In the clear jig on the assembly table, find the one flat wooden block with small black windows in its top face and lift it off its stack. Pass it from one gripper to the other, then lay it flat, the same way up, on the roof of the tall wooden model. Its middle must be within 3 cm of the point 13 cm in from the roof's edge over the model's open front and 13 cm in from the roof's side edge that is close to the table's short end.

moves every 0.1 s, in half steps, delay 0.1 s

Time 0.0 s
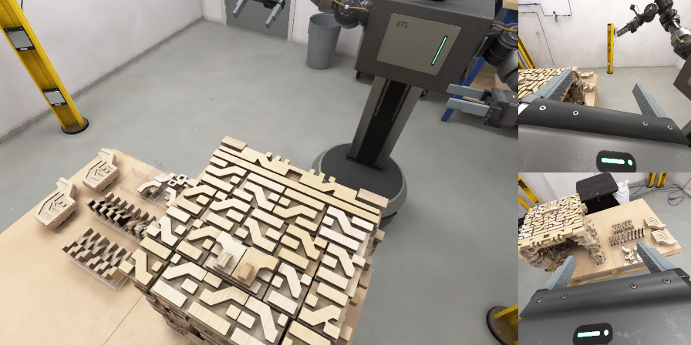C549 R494595487452550428416498554110e511574593 L612597398412507547547525585110e713634392

hold
R500502500 L500502500
R500508500e500510500 L500510500e500510500
R500518500e500520500 L500520500e500520500
R500530500e502530501 L500528500e500530500
R500538500e502536501 L500536500e500536500
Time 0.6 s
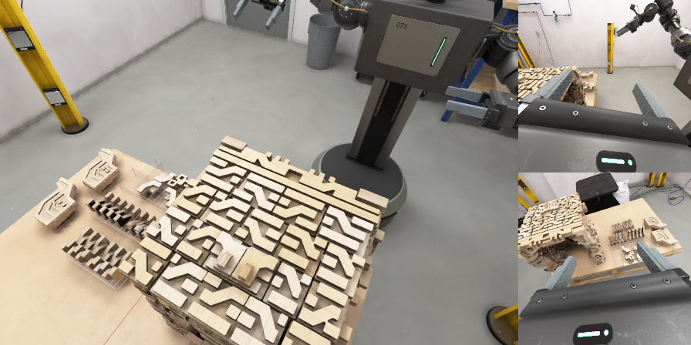C549 R494597487453550428416498554110e511577593 L612600398412507547547525585110e713636392

R500546500e498546499 L500546500e502544501
R500552500e494552498 L500552500e503550502
R500552500e496550499 L500552500e502550501
R500544500e500544500 L500546500e500546500
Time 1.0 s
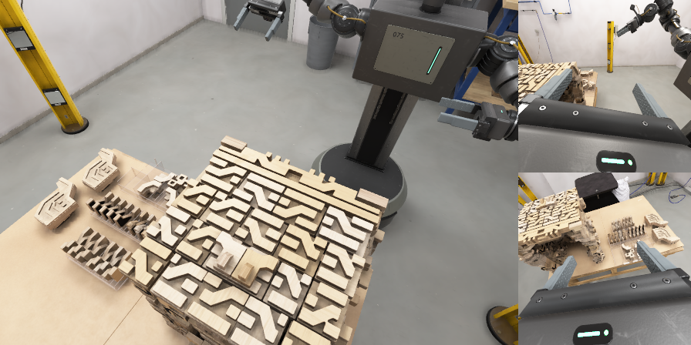C549 R494606487452550428416498554110e510586593 L612609398412507547547525585110e713645392

R502544501e500544500 L502544501e500544500
R502544501e500544500 L502544501e500544500
R500546500e500544500 L500546500e500544500
R500542500e500542500 L500542500e500542500
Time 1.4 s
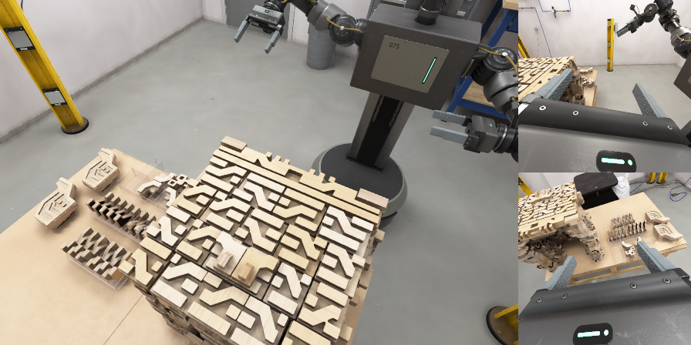C549 R494616487452550428416498554110e510595593 L612618398412507547547525585110e714655392

R500540500e500540500 L500540500e500540500
R500538500e500538500 L500538500e500540500
R500538500e500538500 L500538500e500540500
R500538500e500538500 L500538500e500538500
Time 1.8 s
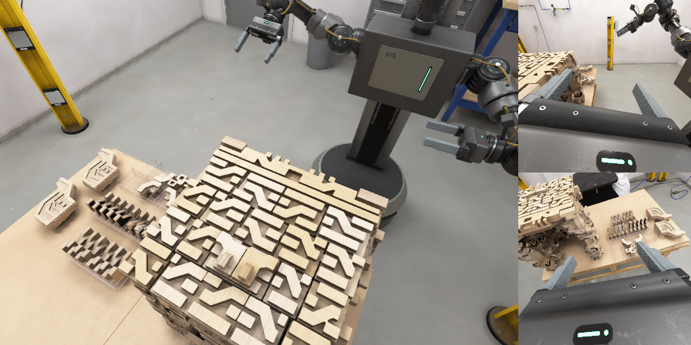C549 R494625487452550428416498554110e510604593 L612627398412507547547525585110e714663392

R500540500e500540500 L500540500e500538500
R500540500e500540500 L500540500e500540500
R500538500e502540501 L500538500e500540500
R500540500e502540501 L500540500e500540500
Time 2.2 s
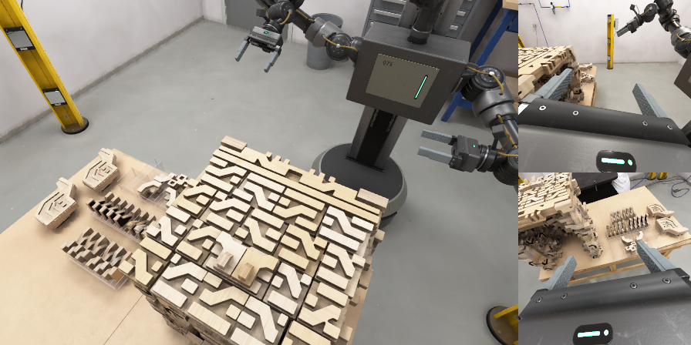C549 R494633487452550428416498554110e510612593 L612636398412507547547525585110e714671392

R502542501e500542500 L500542500e500542500
R502542501e500542500 L500542500e500544500
R500540500e500542500 L500540500e500542500
R500542500e500542500 L502542501e500542500
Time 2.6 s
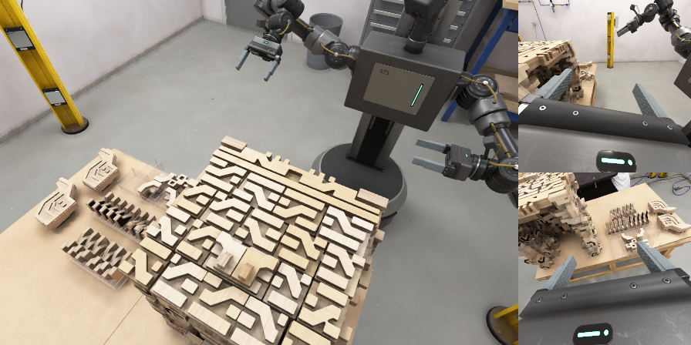C549 R494641487452550428416498554110e510621593 L612644398412507547547525585110e713680392

R500542500e500542500 L502542501e500542500
R500542500e500542500 L500542500e500542500
R500540500e500540500 L500540500e500542500
R500538500e500538500 L500538500e500540500
